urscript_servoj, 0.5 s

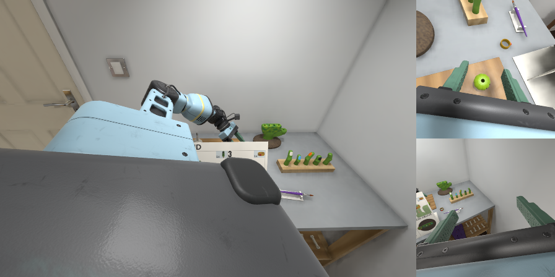R joints 85 44 -20 137 -110 81 19, 435 -140 506, 70 64 -31, 71 -66 23, 110. L joints 84 89 -99 69 -17 53 -103, 417 610 97, 54 -51 -67, -69 -73 0, 62. Torso joints 457. Head 75 38. Camera 105 84 606, 20 76 -62, 97 -26 0
servoj([1.4922, 0.7622, -0.3574, 2.3955, -1.9174, 1.4099, 0.3378]) # right
rq_move(0) # right
servoj([1.4687, 1.5552, -1.7275, 1.2081, -0.2938, 0.9245, -1.8053]) # left
rq_move(111) # left
set_torso([0.457])
set_head([1.3104, 0.6631])

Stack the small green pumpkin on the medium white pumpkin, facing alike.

servoj([1.4200, 1.5182, -1.7497, 1.1680, -0.2163, 0.9104, -1.8836]) # left
rq_move(122) # left
set_head([1.3094, 0.6629])
